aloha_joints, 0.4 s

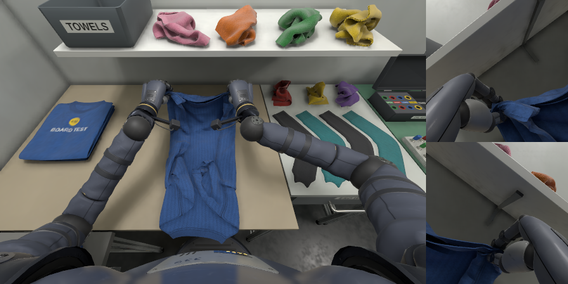R joints 50 34 -70 110 -27 -60 82, 637 -66 202, 78 12 -62, 61 9 78, 0, tips 16 39 125, 22 53 126, 9 52 128, -13 47 121, -28 49 109. L joints 19 27 -24 113 -11 -37 41, 637 166 201, 77 -12 -62, -61 10 -78, 1, tips 16 -38 125, 23 -54 127, 7 -53 128, -12 -47 122, -28 -49 110. Torso joints 696. Base. Head 0 54. Camera 123 0 598, 58 0 -81, 0 -100 0
[0.327, 0.474, -0.424, 1.970, -0.193, -0.645, 0.712, 0.01, 0.016, -0.038, 0.125, 0.023, -0.054, 0.127, 0.007, -0.053, 0.128, -0.012, -0.047, 0.122, -0.028, -0.049, 0.110, 0.877, 0.596, -1.230, 1.913, -0.471, -1.045, 1.438, 0.00, 0.016, 0.039, 0.125, 0.022, 0.053, 0.126, 0.009, 0.052, 0.128, -0.013, 0.047, 0.121, -0.028, 0.049, 0.109, 0.696, 0.000, 0.000, 0.000, -0.001, 0.950]

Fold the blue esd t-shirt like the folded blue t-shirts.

[0.322, 0.476, -0.422, 1.982, -0.196, -0.649, 0.712, 0.00, 0.020, -0.076, 0.106, 0.019, -0.032, 0.116, 0.005, -0.037, 0.120, -0.012, -0.047, 0.122, -0.028, -0.050, 0.110, 0.876, 0.599, -1.230, 1.925, -0.473, -1.052, 1.436, 0.00, 0.020, 0.077, 0.106, 0.019, 0.032, 0.116, 0.005, 0.037, 0.120, -0.013, 0.047, 0.122, -0.028, 0.049, 0.109, 0.696, -0.005, 0.000, 0.000, -0.001, 0.950]
